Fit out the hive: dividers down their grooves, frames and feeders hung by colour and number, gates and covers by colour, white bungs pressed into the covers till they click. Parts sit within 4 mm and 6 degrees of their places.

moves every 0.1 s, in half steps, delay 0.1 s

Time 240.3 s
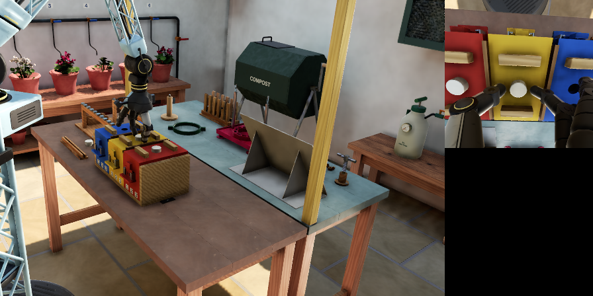C523 R433656643499600501437499578048t500462675i530617663m500533678r470617663e397482609

R491472511t500503500i500503498r500504497e472484501
R483484522e472492516
R475494531497502500500e472498526
R475502531e479502530
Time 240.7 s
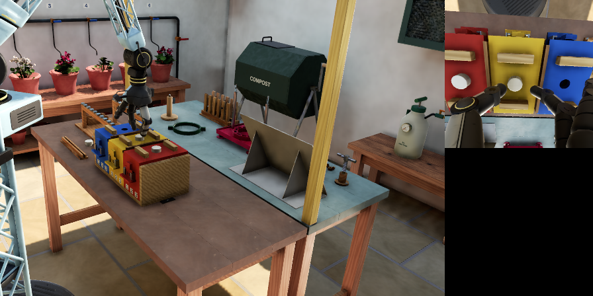C523 R432650644499600501437499578047t500463676i530625657m500533678r470624657e392478609

R479508527498500499500e486506527
R488506516e493504515
Re498502506
R500500500
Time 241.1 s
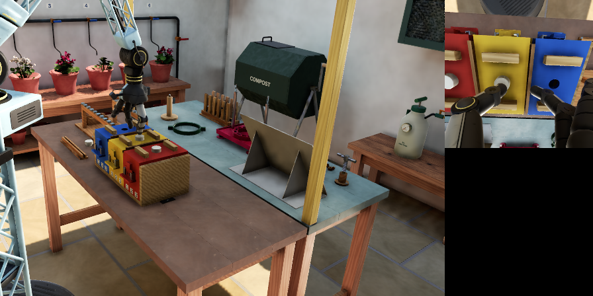C523 R427651650500600500437500578047t500464676i530624657m500533678r470625657e389479614

hold
R500502500i500500499
R500506500
R501514498498500499500i500501499
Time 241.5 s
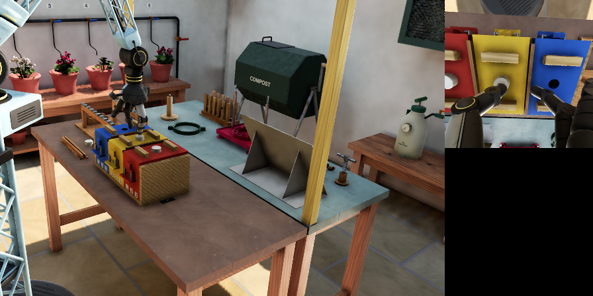C523 R427651651500600500437500578047t500464676i530624658m500533678r470625657e389479615

R501518498
R500518500
R497522500t500500501
R497528500
